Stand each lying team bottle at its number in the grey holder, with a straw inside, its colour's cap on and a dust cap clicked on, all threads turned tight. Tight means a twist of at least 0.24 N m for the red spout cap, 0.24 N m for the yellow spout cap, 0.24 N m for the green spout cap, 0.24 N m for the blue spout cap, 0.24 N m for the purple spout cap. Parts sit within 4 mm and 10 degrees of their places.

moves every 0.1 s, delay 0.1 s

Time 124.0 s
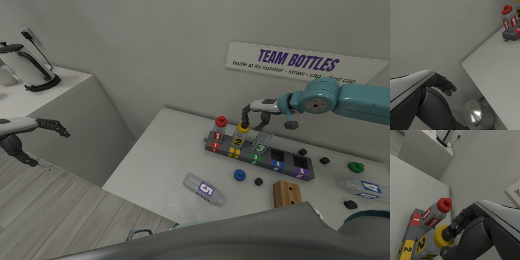C551 R554600335498600501435498576038t515520624i521573625m504574625e626539272 L390585298500600500474501403085t515503624i521403625m504403625e364542206

R495494506
R491496510i500499500m500500501e493491516
R489501512i500498499m500498499e491490518
R493507509i500498499
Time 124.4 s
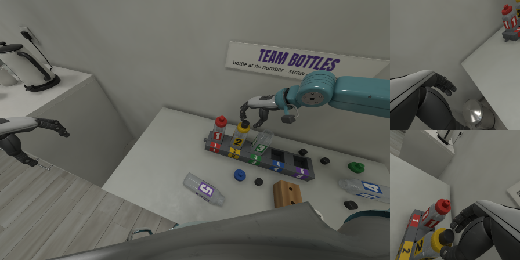C551 R551599338499600500434500576040t515520624i521575626m504575627e624537276 L390584298500600501474501403085t515503624i521403625m504403625e364542206

R497511504
R499507500
R500502500
hold
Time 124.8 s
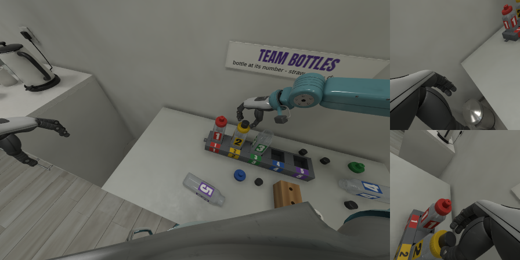C551 R550602340500600500435500576038t515520624i521573626m504574625e622536280 L390584298500600501474501403085t515503624i521403625m504403625e364542206

hold
R500504500t500502501i500497500m500497500
R500506500500500499500t500504501i500494500m500495500
R500505500t500504500m500495500
Rt500506500i500494500m500495500
